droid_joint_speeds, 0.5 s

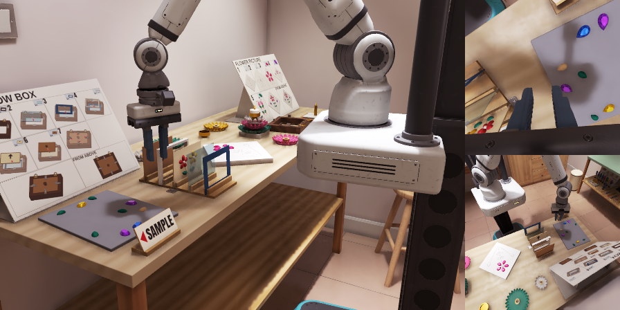R joints -34 36 111 -1 33 -113, 472 282 900, 0 -1 -100, 54 84 -1, 23. Torso joints 543. Base. Camera -43 1089 1200, 36 -88 -31, -93 -37 0

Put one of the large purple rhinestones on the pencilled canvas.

[-0.31, 0.32, -0.48, 0.00, 0.16, 0.19, 0.79, 0.000, 0.000, 0.000, 0.000]
